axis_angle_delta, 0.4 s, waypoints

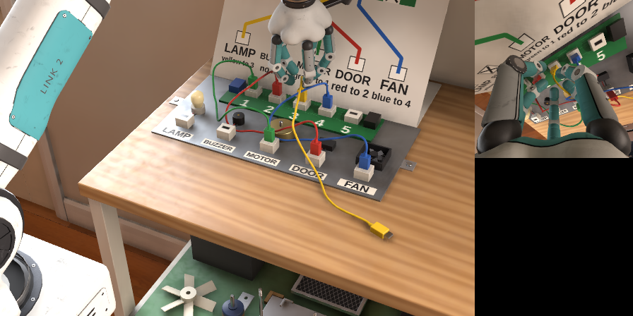R 744 -95 905, 12 0 -99, -99 -4 -12, 39, tips 0 -33 147, 17 -6 147, 14 20 146, -14 20 147, -18 -6 147. Base. Camera -264 -532 1583, 68 39 -62, 47 -88 -4

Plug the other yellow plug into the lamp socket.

position: -9.3 -2.3 3.2; rotation: -0.15 -0.15 0.98 24.9; gripper: 3.8; thumb: 0.0 0.0 0.1; index: 0.0 0.0 0.0; middle: 0.0 0.0 0.0; ring: 0.0 0.0 0.0; little: 0.0 0.0 0.0
base: 0.0 0.0 0.0
